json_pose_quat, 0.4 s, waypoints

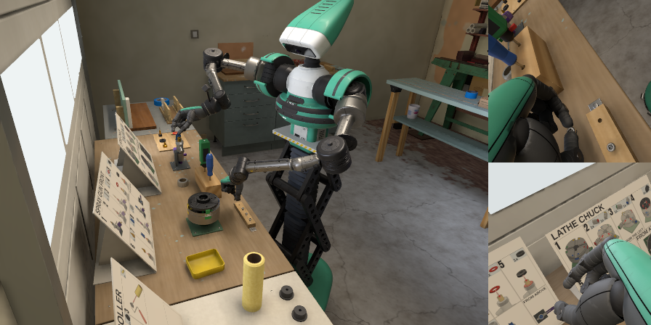R 503 -222 323, 74 25 -62, 34 -94 3, 7, tips 15 31 125, 16 63 125, 6 43 74, -10 40 66, -22 39 59. L 369 -6 64, 1 0 -100, 27 96 0, 0, tips 18 -34 106, 19 -55 108, 7 -44 70, -10 -41 62, -22 -40 56. Base. Camera 1074 958 832, -55 -71 -45, -80 60 3
{"right": {"position": [0.503, -0.222, 0.323], "rotation": [0.063, -0.886, -0.162, -0.430], "gripper": 0.007, "thumb": [0.015, 0.031, 0.125], "index": [0.016, 0.063, 0.125], "middle": [0.006, 0.043, 0.074], "ring": [-0.010, 0.040, 0.066], "little": [-0.022, 0.039, 0.059]}, "left": {"position": [0.369, -0.006, 0.064], "rotation": [0.004, 0.136, 0.991, 0.002], "gripper": 0.000, "thumb": [0.018, -0.034, 0.106], "index": [0.019, -0.055, 0.108], "middle": [0.007, -0.044, 0.070], "ring": [-0.010, -0.041, 0.062], "little": [-0.022, -0.040, 0.056]}, "base": [0.000, 0.000, 0.000]}

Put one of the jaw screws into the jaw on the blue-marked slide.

{"right": {"index": [0.015, 0.063, 0.125], "ring": [-0.010, 0.041, 0.066], "little": [-0.021, 0.039, 0.059]}, "left": {"position": [0.451, 0.010, 0.128], "rotation": [-0.001, 0.136, 0.991, 0.003], "thumb": [0.018, -0.036, 0.105], "index": [0.019, -0.053, 0.107], "middle": [0.007, -0.044, 0.069], "little": [-0.021, -0.040, 0.056]}}
